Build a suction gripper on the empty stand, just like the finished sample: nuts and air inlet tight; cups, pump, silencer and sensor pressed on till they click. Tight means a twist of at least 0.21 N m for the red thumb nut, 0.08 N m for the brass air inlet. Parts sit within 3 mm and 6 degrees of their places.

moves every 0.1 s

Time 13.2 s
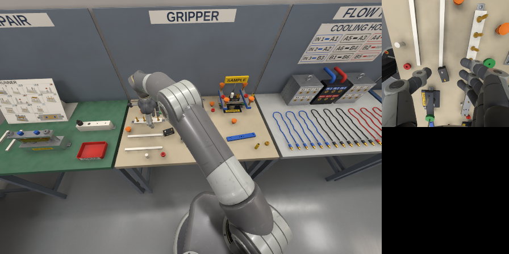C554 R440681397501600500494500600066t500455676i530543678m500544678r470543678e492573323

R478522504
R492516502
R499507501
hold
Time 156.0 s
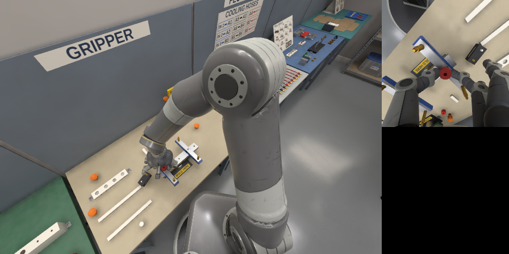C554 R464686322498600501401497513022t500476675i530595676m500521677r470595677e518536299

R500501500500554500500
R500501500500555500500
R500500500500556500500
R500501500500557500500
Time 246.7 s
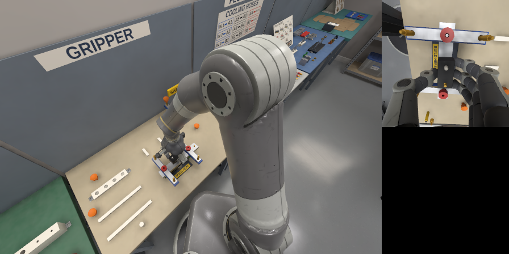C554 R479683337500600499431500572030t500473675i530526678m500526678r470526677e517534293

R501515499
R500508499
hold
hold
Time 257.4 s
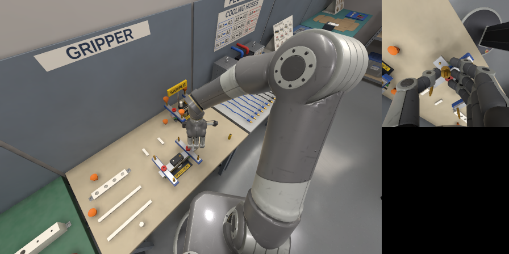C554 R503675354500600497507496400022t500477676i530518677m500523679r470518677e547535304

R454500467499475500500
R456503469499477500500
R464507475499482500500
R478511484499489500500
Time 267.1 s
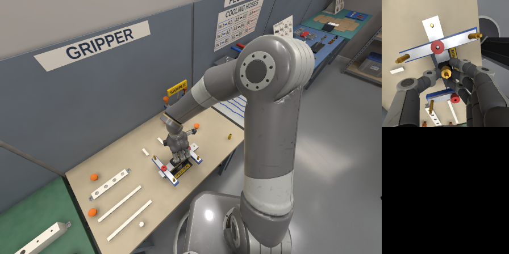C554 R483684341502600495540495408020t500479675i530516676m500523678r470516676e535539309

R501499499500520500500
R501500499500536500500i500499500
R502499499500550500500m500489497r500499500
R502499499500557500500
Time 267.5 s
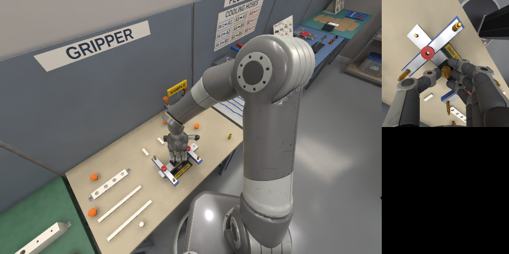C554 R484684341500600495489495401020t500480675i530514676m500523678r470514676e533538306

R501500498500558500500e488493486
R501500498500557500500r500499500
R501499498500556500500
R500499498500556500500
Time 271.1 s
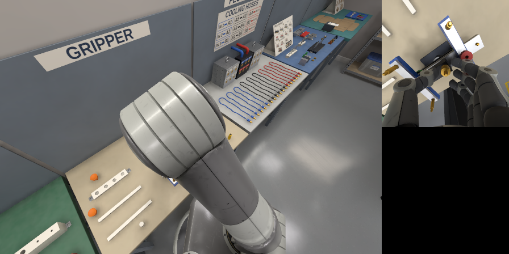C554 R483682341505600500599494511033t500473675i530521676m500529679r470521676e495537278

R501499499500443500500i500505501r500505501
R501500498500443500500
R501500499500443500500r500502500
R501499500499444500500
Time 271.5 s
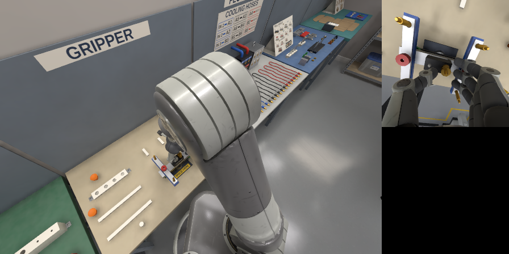C554 R483682340503600505545494589036t500470676i530528678m500529678r470528678e504534282

R502499499499445500500m500499500
R502500500500447501500
R501500500500448500500
R501500501500448500500
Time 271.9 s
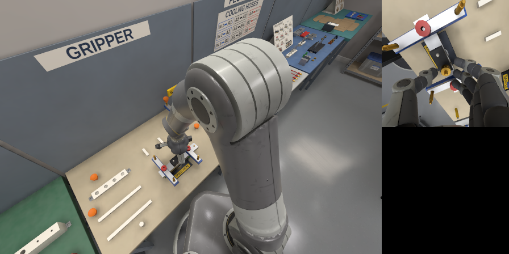C554 R484682340499600506475494597036t500470676i530528678m500529678r470529678e513532287

R501500501499448500500
R502500501499448500500
R501500501500448500500e513501510
R500500501500448500500
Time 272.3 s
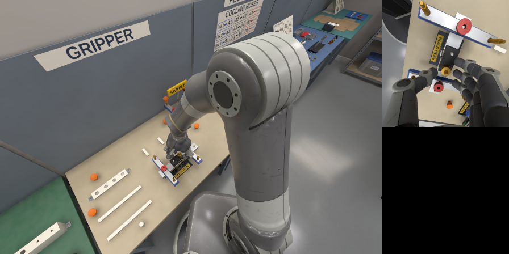C554 R484682340495600503409495540036t500470676i530528678m500529678r470529678e520532292

R500500501500448500500
R500500501499448500500
R500500501499448500500
R500500501500446500500
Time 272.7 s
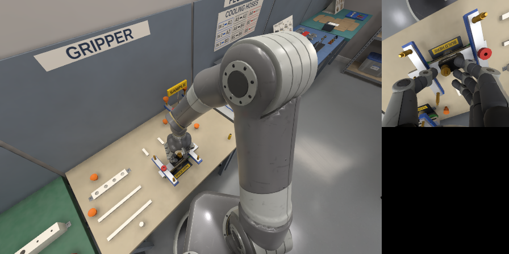C554 R484682341495600498408495462036t500470676i530528678m500528678r470529678e526534298

R499500501500444500500
R499500501500443500500e509505512
R499501501500443500500
R499502500500443500500
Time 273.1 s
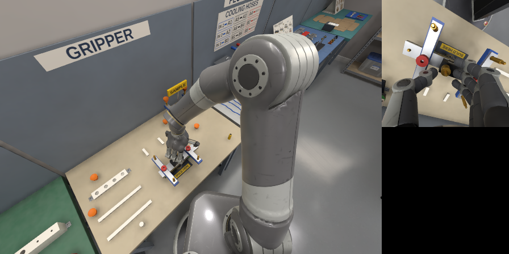C554 R484682341499600495469495405036t500470676i530528678m500528678r470529678e530536303

R499504500500443500500
R499505500500447500500
R500504499500467500500
R500502500500489500500
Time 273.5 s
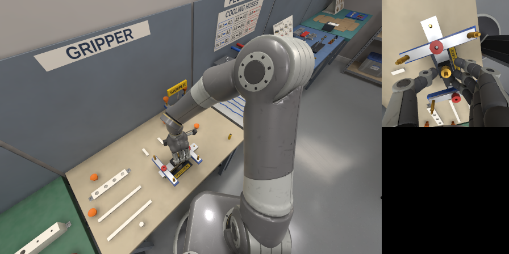C554 R483684341502600495537495407036t500470676i530528678m500528678r470528678e534539308

hold
hold
Rt500505500i500496501m500495500r500497501
Rt500511500i500489501m500489500r500489501
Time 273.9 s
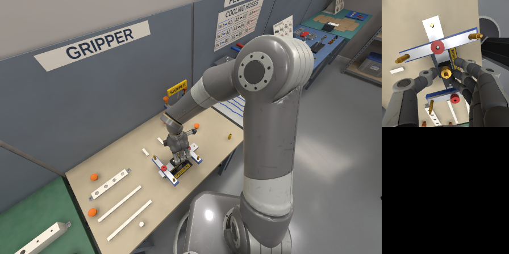C554 R483684341502600495541495409031t500472676i530526678m500526678r470527678e534539308

Rt500504499i500498500m500497499r500498500
Rt500503500i500497500m500499500r500497500
R500500500t500502499i500497499m500497499r500498499
Rt500507498i500494499m500494499r500494499
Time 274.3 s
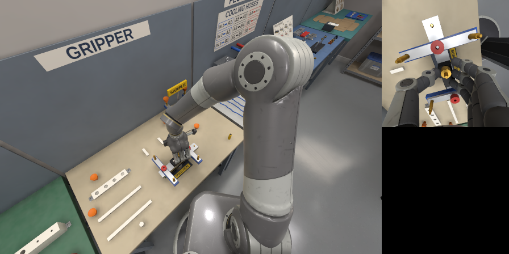C554 R483684341502600495541495409024t500477676i530521678m500523678r470522678e534539308

Rt500512496i500492498m500491498r500492498
Rt500513496i500493498m500491498r500493498
R500500500500502500500m500490497
R501500499500510500500i500497499m500489497r500497499e496498497
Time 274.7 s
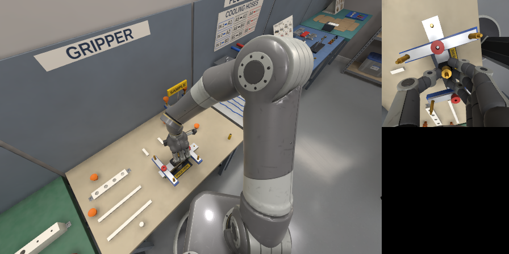C554 R483684341502600495538495408020t500480675i530513676m500524679r470514676e534539308

R501499499500520500500t500511496i500498499m500488496r500498499
R501500499500536500500
R501500499500550500500
R501499499500557500500i500499500r500499500
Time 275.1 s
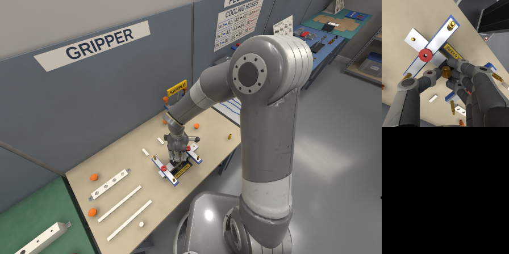C554 R484684341500600495489495401020t500480675i530512676m500523679r470513675e531537306

R501500498500557500500
R501500498500557500500
R501499498500557500500e486494485
R500500498500556500500
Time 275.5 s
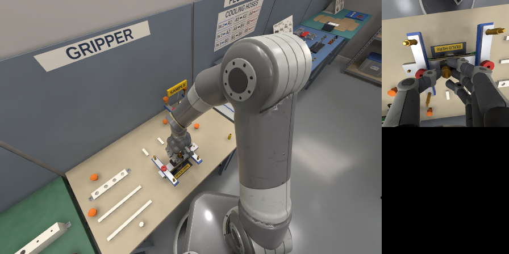C554 R484684341496600497417495445020t500480675i530511676m500523679r470512676e526535300

R499500498500554500500
R499499499500554500500
R499500499500554500500
R499500499501554500500
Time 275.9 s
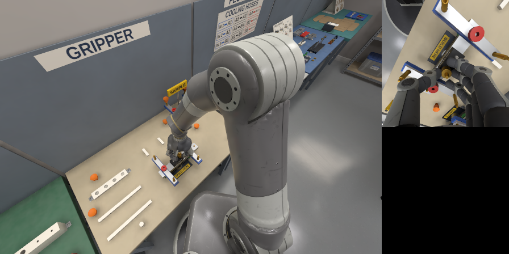C554 R484685340495600501403495525020t500480675i530511676m500523679r470512675e520534295

R499499499501554500500
R498500500500554500500
R498500500500554500500
R499499500500553500500
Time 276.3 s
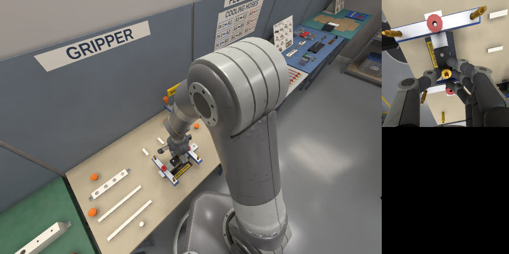C554 R484685340498600505462495592020t500480675i530511676m500523679r470512675e513533289

R499500500500553500500e477503485
R499500501500555499500
R499499501500556499500
R499500501500556500500
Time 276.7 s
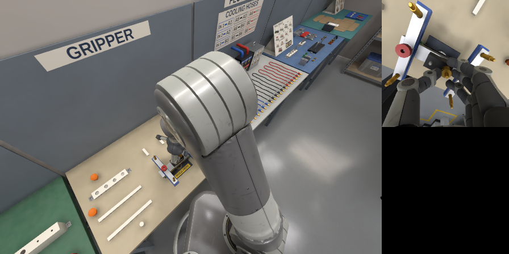C554 R484685340502600504543495590020t500480675i530511676m500523679r470512676e503535283

R500500501500557500500
R500500501500557500500
R500500502500556499500
R501500501500556499500
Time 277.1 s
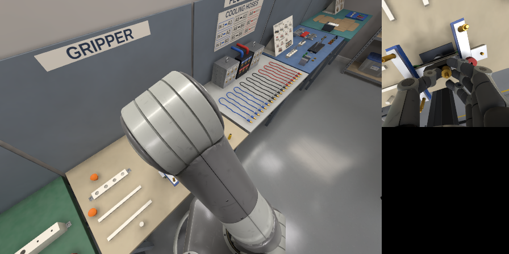C554 R483685340505600501597495525020t500480675i530511676m500523679r470512676e494539279

R501500501500557500500
R501500501500557500500
R502500501500556500500
R501500500500543500500
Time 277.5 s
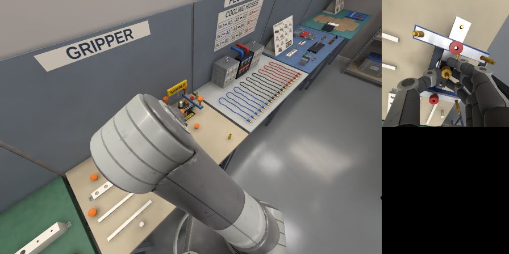C554 R483685341504600497583495444020t500480675i530511676m500523679r470512676e484544275

R501500500500520500500
R501499499500505500500
hold
R501500499
Rt500505498m500493498
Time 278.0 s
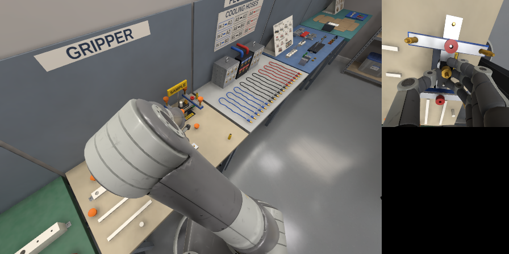C554 R483685341504600497577495436020t500480675i530511676m500523679r470512676e482545274

Rt500499500m500499500
R501499499500496500500t500498500i500502500m500502500r500502500
R500499499500491500500t500498500i500503500m500503500r500503500
R500497499500478500500t500497500i500505500m500504500r500505500
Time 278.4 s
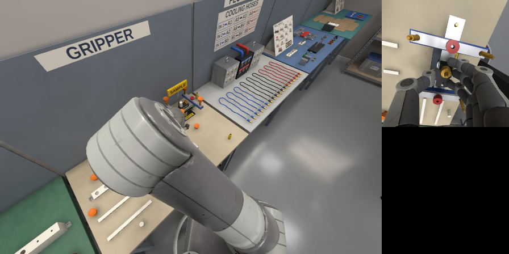C554 R483684341504600497583495445026t500477675i530513676m500526679r470514675e483544274

R500495499500459500500t500492500i500512501m500507500r500511501
R501495499500447500500t500492500i500512502m500503500r500511502
R500496499500444500500t500495500i500510502m500501499r500510502
R500498499500444500500i500506501m500499499
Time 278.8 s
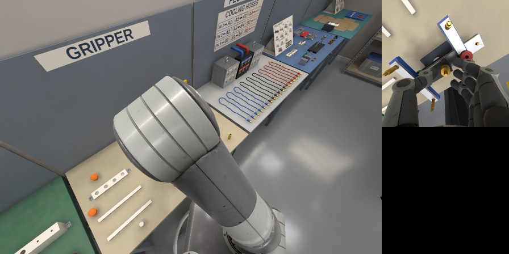C554 R483683341505600500599495510036t500470676i530525677m500530679r470525677e492539277

R500499499500443500500
R501500499500443500500
R501500499500444500500i500501500r500501500
R501499499500445500500
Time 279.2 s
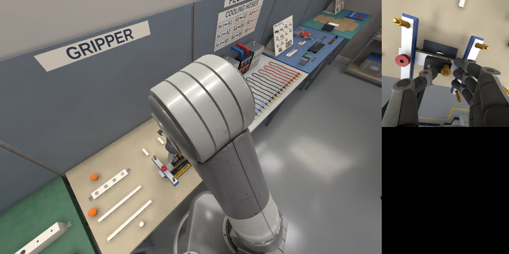C554 R483683340503600504556495582036t500470676i530528678m500529678r470527678e502535281

R501499500500446500500
R502500500500446500500e517496510
R502501500500446500500
R501503500499447500500
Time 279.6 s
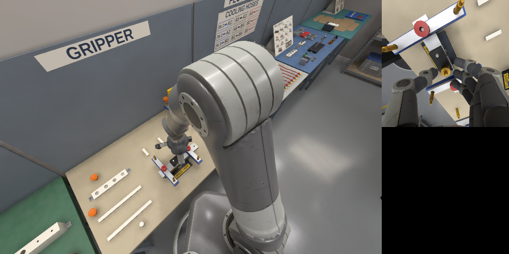C554 R484683340499600506467494594036t500470676i530528678m500529678r470528678e510533286

R501504500499448500500
R501505501500454500500
R501503500500473501500
hold
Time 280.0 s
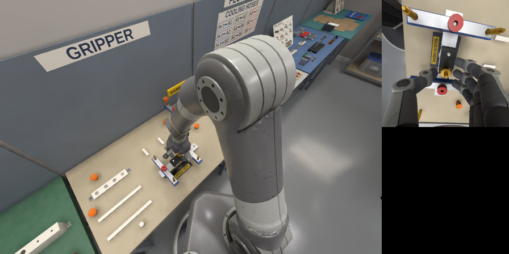C554 R484685340496600504423494564036t500470676i530528678m500529678r470528678e516533291

hold
hold
R500500500500500500500t500509500i500492500m500491500r500492500
Rt500503500i500499500m500499500r500499500
Rt500512497i500494499m500494499r500494499
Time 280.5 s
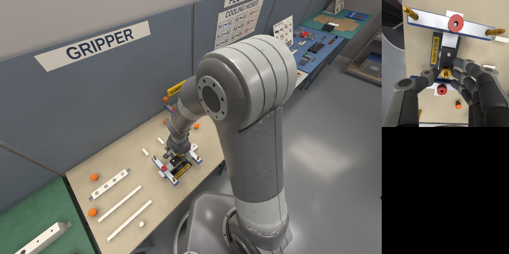C554 R484685340496600504423494564027t500474676i530524678m500525678r470524678e516533291

Rt500504500i500496500m500495500r500496500
Rm500496501
Rt500497501i500497501m500501500r500497501
Rt500501500i500501500m500498499r500501500
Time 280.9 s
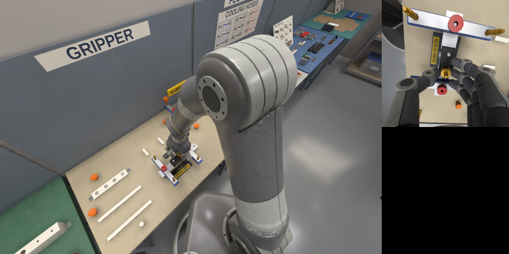C554 R484684340496600504423494564024t500476676i530520678m500524678r470520678e516533291

Rt500512496i500495498m500492497r500495498
Rt500522491i500490496m500486496r500490496
Rt500526488i500487496m500484495r500487496
R500499501500506500500i500491497r500491497
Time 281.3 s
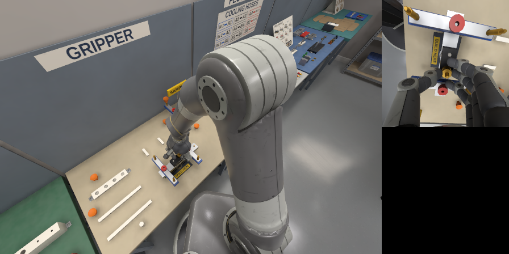C554 R484685340496600503424494565019t500482674i530510674m500524678r470510674e516533291

R499499501500516500500t500524489i500494498m500480493r500494498
R498499502500528500500t500522490m500478493
R498499502500539500500t500520491i500499500m500479493r500499500
R498499502500545500500t500518492i500501501m500480494r500501501
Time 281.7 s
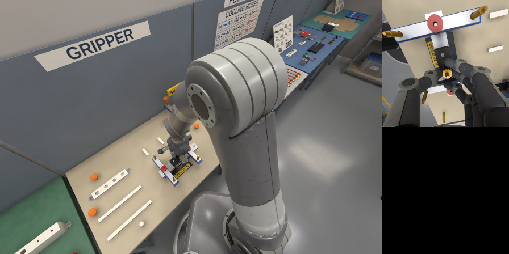C554 R484685340498600505461495592019t500482674i530507673m500525678r470507673e512533289

R498499502500547500500t500516493i500502501m500481494r500502501
R499499502500547499500t500515494i500503501m500482495r500503501e479504487
R499499503500547499500t500514495i500503501m500483495r500503501
R499499503500548500500t500513495
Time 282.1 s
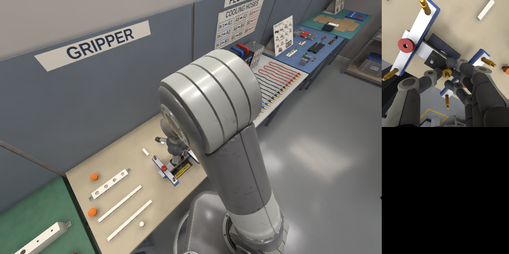C554 R484684340502600505530495595020t500481675i530510674m500524679r470510674e504535284

R500500502500547500500i500502501m500484495r500502501
R500500502500547500500t500513495
R500500502501548500500t500512495m500485496
R500499503501536500500i500501501r500501501
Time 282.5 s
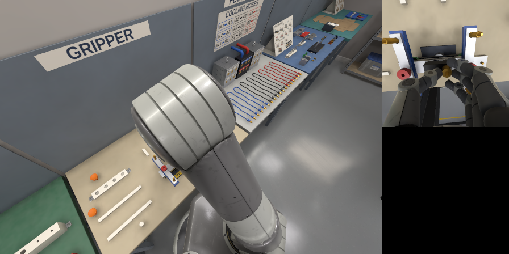C554 R483685340504600503584495554020t500481675i530511675m500524679r470511675e497537280

R501499502500516500500
Rt500511496
Rt500510496i500501500m500487496r500501500
Rt500509497i500502500r500502500
R500500504501510500500t500508497m500488496
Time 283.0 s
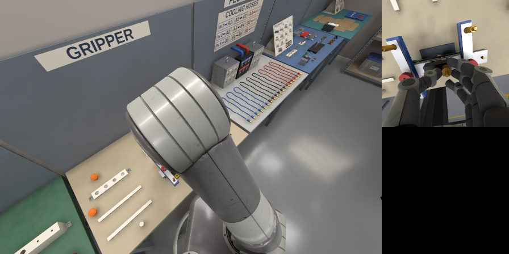C554 R483685340505600502588495548020t500480675i530512676m500523679r470512676e495538279

R500500504501524500500e487506494
R499499504500523500500t500510496m500488496
R500500504500512500500t500513495i500499500m500487496r500499500
Rt500514494i500497499m500485495r500498499
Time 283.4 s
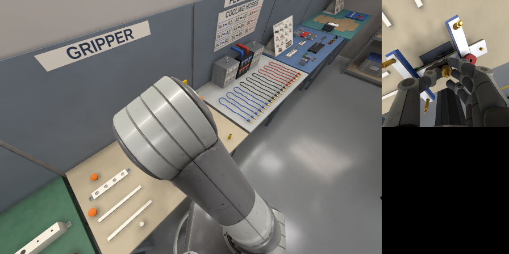C554 R483685340505600501597495524020t500480675i530514676m500523679r470513676e492539278

R501499502t500515494r500497499
hold
Rt500507498i500500501m500493498r500499500
Rt500499500i500502501m500499500r500502501
Rt500498500i500503501m500501500r500504501
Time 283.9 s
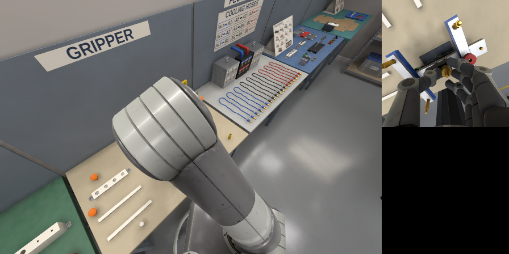C554 R483685340505600501597495523021t500479676i530512676m500524679r470511675e491539278

Rt500497500i500504500m500503500r500505501
Rt500497500i500505500m500504500r500505500
Rt500492500i500512501m500508500r500511501
R500500500t500491499i500512501m500503499r500511501
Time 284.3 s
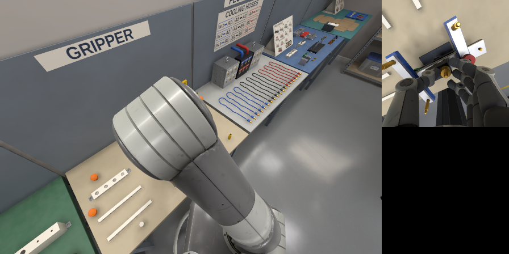C554 R483684341505600501597495523028t500476676i530516676m500527679r470516676e491539278

Rt500494500i500510502r500510502
hold
Ri500503501r500503501
R500494500r500502500
